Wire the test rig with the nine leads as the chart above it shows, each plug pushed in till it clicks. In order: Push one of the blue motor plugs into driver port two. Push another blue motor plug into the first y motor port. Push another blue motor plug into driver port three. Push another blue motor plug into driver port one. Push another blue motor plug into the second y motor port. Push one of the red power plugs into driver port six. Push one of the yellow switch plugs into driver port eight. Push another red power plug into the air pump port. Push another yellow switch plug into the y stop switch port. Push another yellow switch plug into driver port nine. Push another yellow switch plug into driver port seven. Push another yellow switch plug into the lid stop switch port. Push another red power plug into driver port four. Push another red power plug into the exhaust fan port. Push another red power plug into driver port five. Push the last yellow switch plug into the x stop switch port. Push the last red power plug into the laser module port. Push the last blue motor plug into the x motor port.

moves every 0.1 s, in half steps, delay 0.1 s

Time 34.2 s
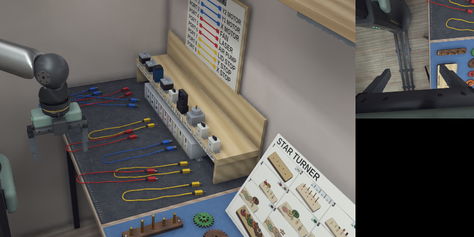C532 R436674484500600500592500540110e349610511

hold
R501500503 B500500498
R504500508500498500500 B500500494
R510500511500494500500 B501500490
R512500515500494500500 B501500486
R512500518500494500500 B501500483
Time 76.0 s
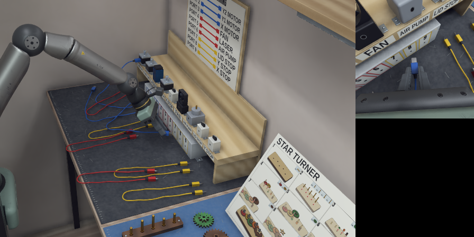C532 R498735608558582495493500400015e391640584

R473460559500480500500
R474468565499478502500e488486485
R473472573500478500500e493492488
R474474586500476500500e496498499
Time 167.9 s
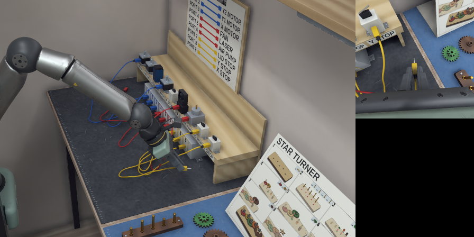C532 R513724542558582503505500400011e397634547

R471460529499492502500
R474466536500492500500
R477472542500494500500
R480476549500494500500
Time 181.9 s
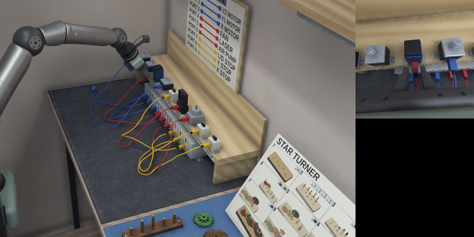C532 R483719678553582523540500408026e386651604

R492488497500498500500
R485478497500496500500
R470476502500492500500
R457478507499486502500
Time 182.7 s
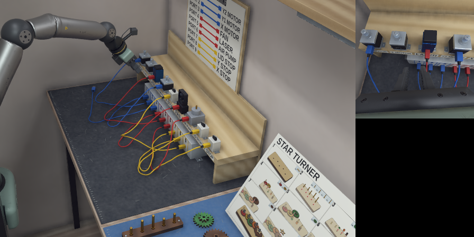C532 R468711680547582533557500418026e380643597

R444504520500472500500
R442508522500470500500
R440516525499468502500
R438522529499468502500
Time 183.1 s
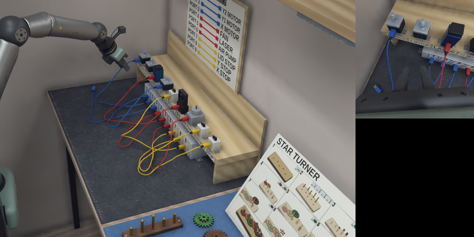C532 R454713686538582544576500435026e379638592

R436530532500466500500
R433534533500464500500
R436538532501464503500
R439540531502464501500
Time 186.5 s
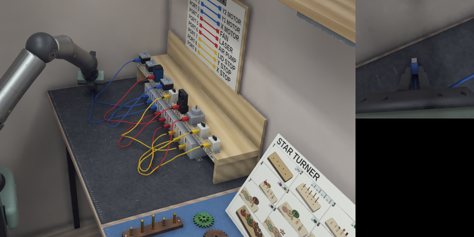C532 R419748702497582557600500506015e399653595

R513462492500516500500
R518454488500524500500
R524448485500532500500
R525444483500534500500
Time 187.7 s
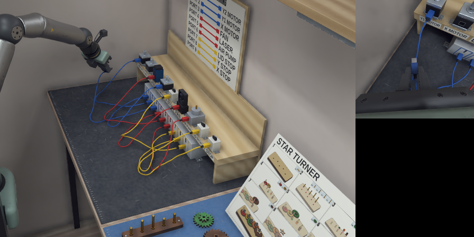C532 R437719693532582548583500445015e374638593

R550492497498528499500
R555496500500532500500
R560498503500534500500
R563502506500536500500
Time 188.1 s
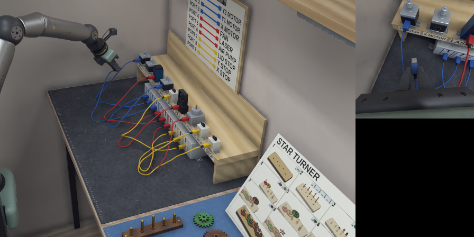C532 R449718692542582539568500427015e372641599

R562502507500536500500e515544543
R559504508501532498500
R553504506501528498500
R536504507500520500500
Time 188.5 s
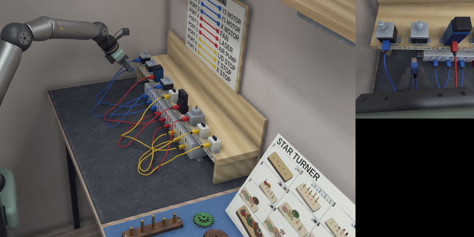C532 R462718694551582527548500412015e375651609

R521502504500512500500
hold
R503500499
hold
hold
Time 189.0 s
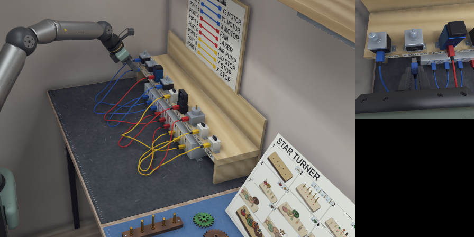C532 R466719694553582523540500409015e377656613

R511498502
R524496504500502500500
R527498506
R522498510
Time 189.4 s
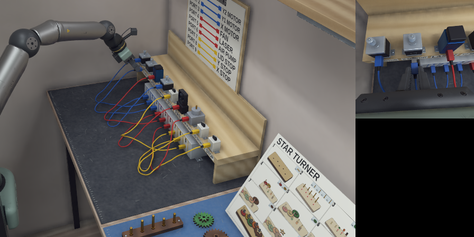C532 R470718695553582523540500408015e379658614

R524500511
R528500511
R530500513
R530502513
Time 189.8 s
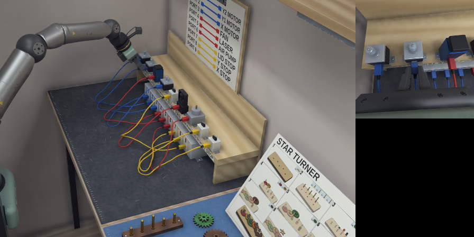C532 R474718697552583522540500408015e384663616

R524502511
R522502510
R514502507
R507502504
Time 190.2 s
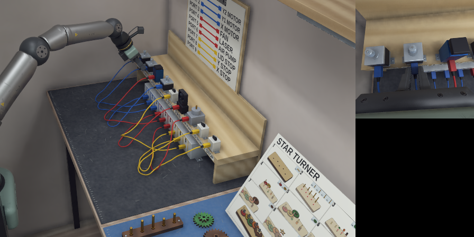C532 R475718697551583522540499408015e386665616

R502502501
R500500500
hold
R500500500
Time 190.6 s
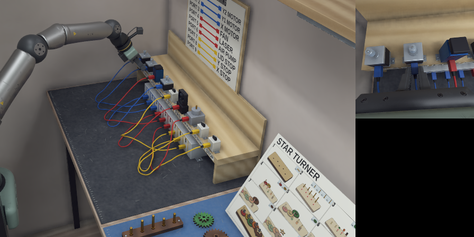C532 R475718697553582523540500408015e385663616

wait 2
R498500499500500500515
hold
R500500500
hold
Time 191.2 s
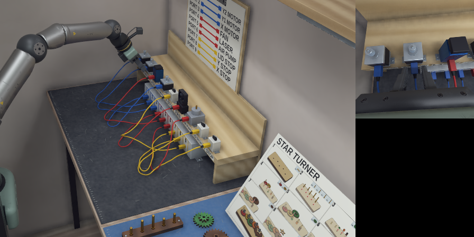C532 R475718697553582523540500408030e385663615

R497494498
R491484496
R481470490
R473458480
R470454469
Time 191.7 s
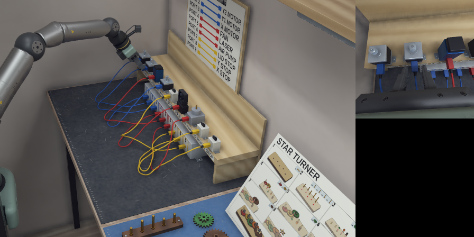C532 R472715696553582523540500408030e383660614

R475462462
R476470449
R477474430
R476478413
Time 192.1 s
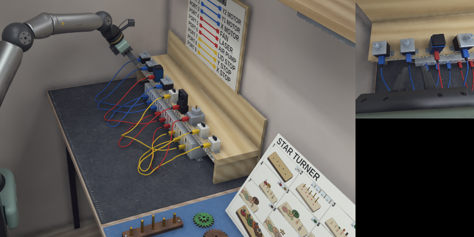C532 R467706687553582523540500408030e376649607

R478482402
R478484402
R481486409
R486490426
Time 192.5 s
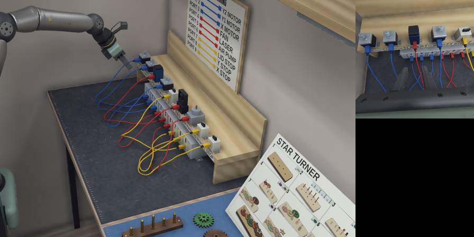C532 R461702664553582523540500408030e366632587

R490494453
R495496475
hold
R499500497
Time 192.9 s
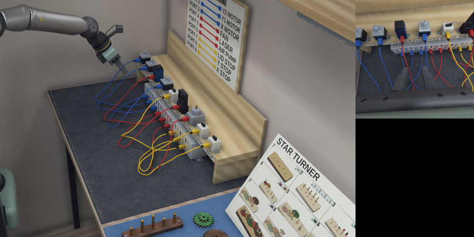C532 R459700655553582523540500408030e364629582

hold
hold
hold
hold
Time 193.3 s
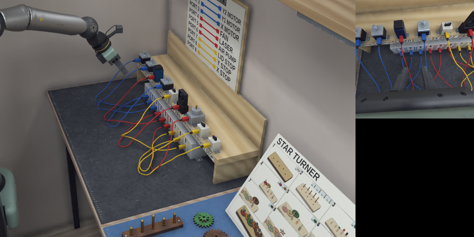C532 R459700655553582523540500408030e364629582

hold
hold
hold
hold
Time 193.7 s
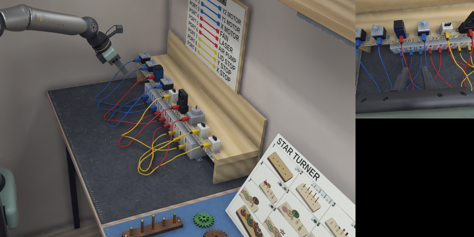C532 R459700655553582523540500408030e364629582

hold
hold
hold
hold
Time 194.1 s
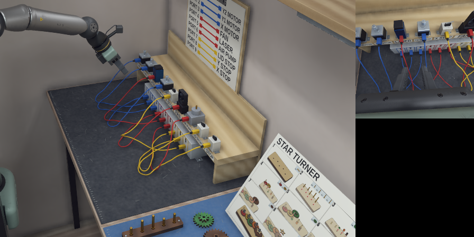C532 R459700655553582523540500408030e364629582

done
